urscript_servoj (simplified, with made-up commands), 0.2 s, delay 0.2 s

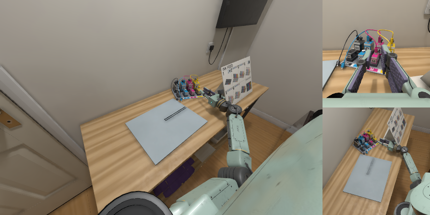R joints 103 66 -65 60 -41 45 -81, 634 -655 100, 99 -11 0, -11 -99 4, 22. Torso joints 589. Base. Head -32 41. Camera 228 -44 527, 64 -39 -66, -52 -85 0
servoj([1.7934, 1.1492, -1.1359, 1.0479, -0.7200, 0.7806, -1.4186])
rq_move(208)
set_torso([0.589])
set_base([0.000, 0.000, 0.0000])
set_head([-0.5512, 0.7193])

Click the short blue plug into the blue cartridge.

servoj([1.8980, 1.3106, -1.3836, 1.2875, -0.8651, 0.5983, -1.0547])
set_base([0.000, 0.000, -0.0001])
